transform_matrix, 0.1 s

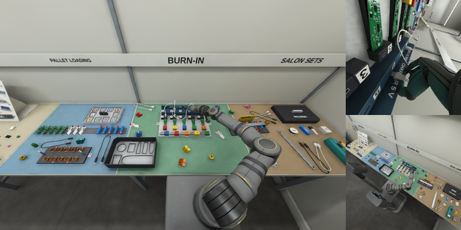R 662 5 75, 86 -2 -52, 7 99 8, 4, tips 13 27 90, 16 49 92, 6 38 53. Base. Head 0 48. Camera 19 158 698, 67 0 -74, 0 -100 0
matrix: -0.513 0.069 0.855 0.662 0.107 0.994 -0.015 0.005 -0.851 0.084 -0.518 0.075; gripper: 0.004; thumb: 0.013 0.027 0.090; index: 0.016 0.049 0.092; middle: 0.006 0.038 0.053
base: 0.000 0.000 0.000
head: 0.000 0.839

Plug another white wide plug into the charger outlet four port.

matrix: -0.508 0.070 0.859 0.661 0.109 0.994 -0.017 0.006 -0.855 0.085 -0.512 0.073; gripper: 0.000; thumb: 0.016 0.041 0.082; index: 0.018 0.035 0.083; middle: 0.006 0.037 0.053
